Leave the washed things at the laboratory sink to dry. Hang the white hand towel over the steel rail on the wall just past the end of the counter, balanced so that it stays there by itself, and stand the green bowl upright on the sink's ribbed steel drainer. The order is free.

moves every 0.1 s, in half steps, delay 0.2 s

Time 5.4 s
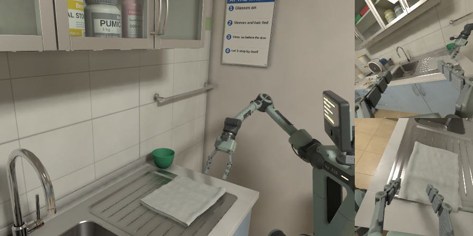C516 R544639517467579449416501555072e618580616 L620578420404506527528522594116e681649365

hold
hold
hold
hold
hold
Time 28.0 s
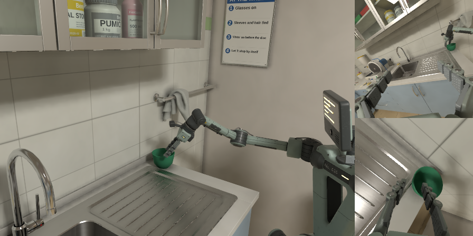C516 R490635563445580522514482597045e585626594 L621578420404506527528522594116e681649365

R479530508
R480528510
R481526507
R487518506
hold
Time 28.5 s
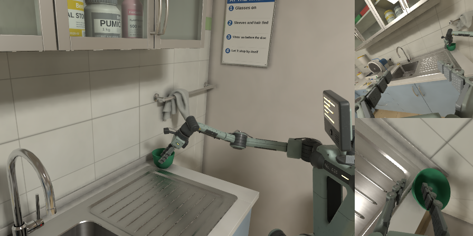C516 R484644566445581522514482597045e584629593 L620578420404506527528522594116e681649365

R500502500
R500500500500500500460
R501500502500500500460
R500500500500500500460
R500500500
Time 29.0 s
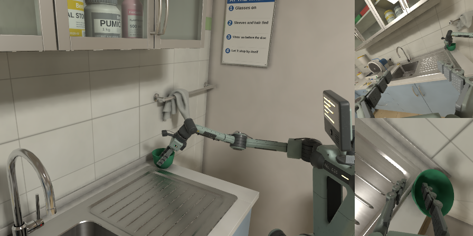C516 R483647566445580522514482597045e584630592 L620578420404506527528522594116e681649365

hold
R500498500500500500460
hold
hold
hold
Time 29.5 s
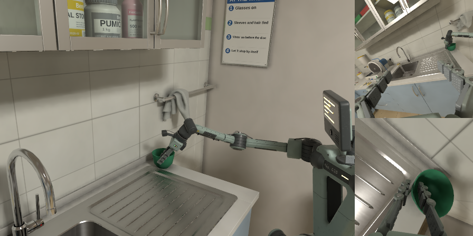C516 R483646566445580522514482597016e584630592 L620578420404506527528522594116e681649365

hold
hold
hold
R501476496
R504450491
R506438484500498500500
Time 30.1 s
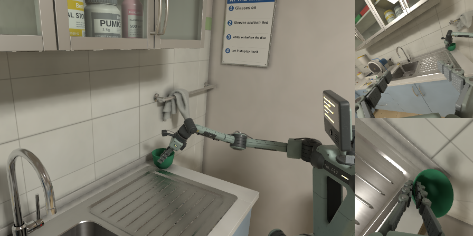C516 R483646566445581522514482597008e584630592 L620578420404506527528522594116e681649365

R505442474
R509458450502494499500
R516476423502490499500
R520490405501486502500
R520498401500486500500
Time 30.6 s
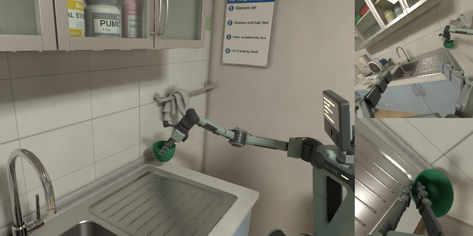C516 R485633557445581520510482598008e582623587 L620578420404506527528522594116e681649365

R520502399500486500500
R521502395500484500500
R521504395500484500500
R521502395500484500500
R521502397500486500500
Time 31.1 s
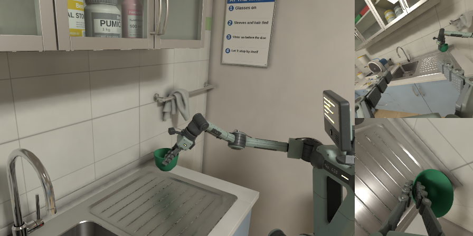C516 R490632529442580513497482598008e578623577 L620578420404506527528522594116e681649365

R522502399500486500500
R519502403500486500500
R517504412500486500500
R514516430500490500500e497512459
R510528454498494501500
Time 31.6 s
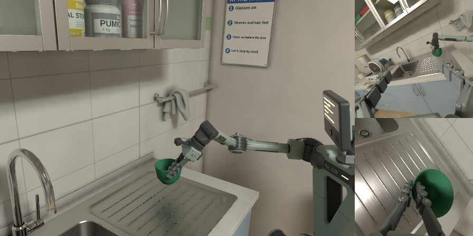C516 R496633502441581505484482597008e576622563 L620578420404506527528522594116e681649365

R505540474
R504544484500498500500
R502538491
R501528496
R502518499
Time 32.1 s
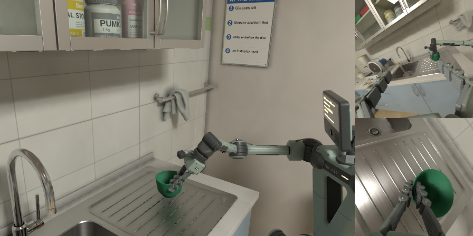C516 R498641492441581502480483596008e575627557 L620578420404506527528522594116e681649365

R502516499
R500510500
hold
hold
R500500500500500500532
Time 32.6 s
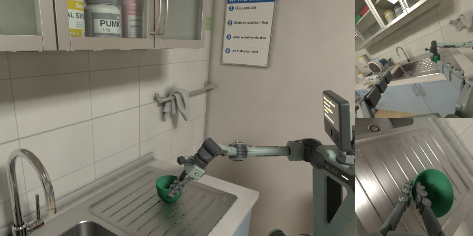C516 R498647492441581502480483596008e575630557 L620578420404506527528522594116e681649365

hold
hold
hold
hold
hold
hold
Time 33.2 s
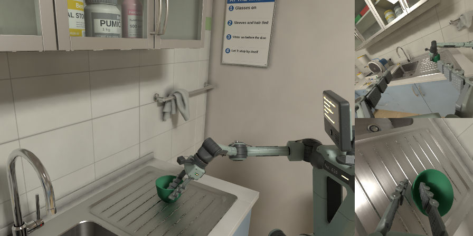C516 R498647492441581502480483596033e575630558 L620578420404506527528522594116e681649365

hold
R506490500
R521470500
R531454500
R535450499
R535444499
R535436499e502452506
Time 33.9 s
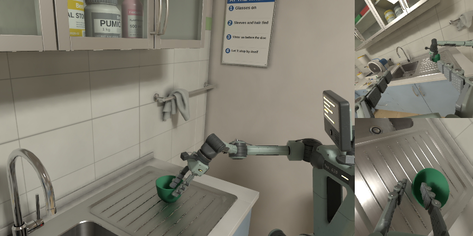C516 R502641492441580502480483596040e575628558 L620578420404506527528522594116e681649365

R535430499e502440506
R533430499e505440503
R526438497e506444500
R518458499e506458500
R510472499e505468503
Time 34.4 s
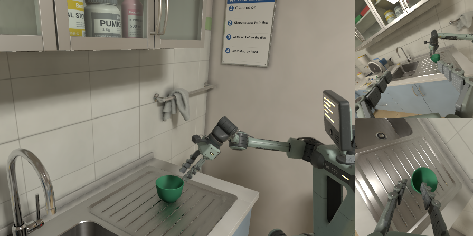C516 R511623491440580502480483596040e576615560 L620577420404506527528522594116e681649365

R504490501e501488502
hold
hold
hold
hold
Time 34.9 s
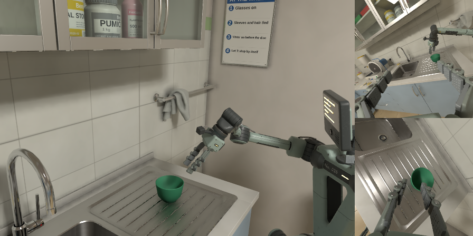C516 R514617491441581502480483596040e577608560 L620577420404506527528522594116e680649365

hold
hold
hold
hold
hold
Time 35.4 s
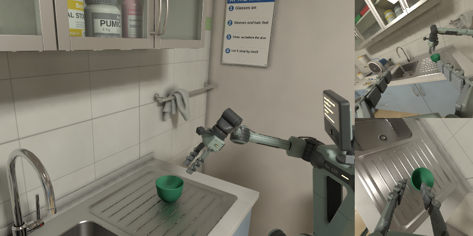C516 R514617491441581502480483596040e577608560 L620578420404506527528522594116e680649365

hold
hold
hold
hold
hold
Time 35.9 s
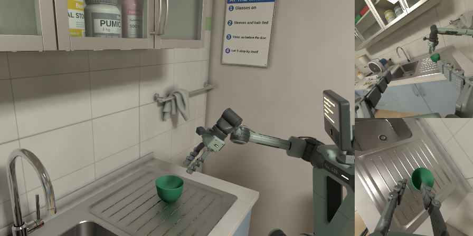C516 R514617491441581502480483596040e577608560 L620578420404506527528522594116e680649365

done
